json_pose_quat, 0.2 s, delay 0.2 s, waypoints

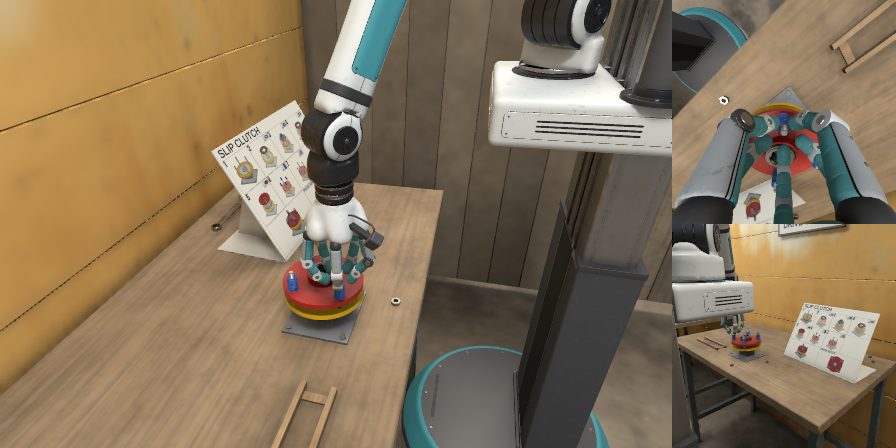R 383 379 138, 0 0 -100, 100 -3 0, 29, tips 0 -23 147, 22 -7 146, 14 18 147, -14 18 147, -22 -7 146. Base. Camera 189 940 591, 28 -81 -51, -95 -30 -4
{"arm": {"position": [0.383, 0.379, 0.138], "rotation": [0.002, 0.717, 0.697, -0.001], "gripper": 0.029, "thumb": [0.000, -0.023, 0.147], "index": [0.022, -0.007, 0.146], "middle": [0.014, 0.018, 0.147], "ring": [-0.014, 0.018, 0.147], "little": [-0.022, -0.007, 0.146]}, "base": [0.000, 0.000, 0.000]}

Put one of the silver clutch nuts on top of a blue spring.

{"arm": {"rotation": [0.001, 0.720, 0.694, -0.001], "gripper": 0.143, "thumb": [0.000, -0.086, 0.148], "index": [0.108, -0.035, 0.133], "middle": [0.050, 0.069, 0.148], "ring": [-0.049, 0.068, 0.149], "little": [-0.107, -0.035, 0.133]}}
